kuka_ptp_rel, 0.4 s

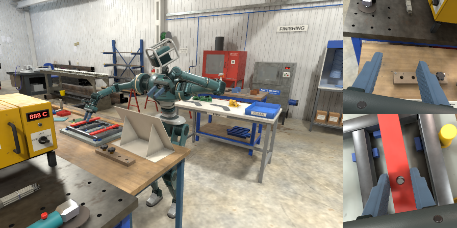R joints -7 78 -2 107 -115 54 21, 464 -465 84, 53 0 -85, 0 -100 0, 30. L joints 118 72 -93 116 -106 60 40, 535 289 396, 83 -17 -53, -19 -98 2, 49. Torso joints 434. Base. Camera 1418 1006 619, -80 -53 -28, -56 83 2

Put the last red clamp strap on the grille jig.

R: PTP_REL {A1 0.28, A2 -1.04, A3 -1.13, A4 -0.36, A5 -1.23, A6 -0.59, A7 -0.03}
R: GRIP(0.1)
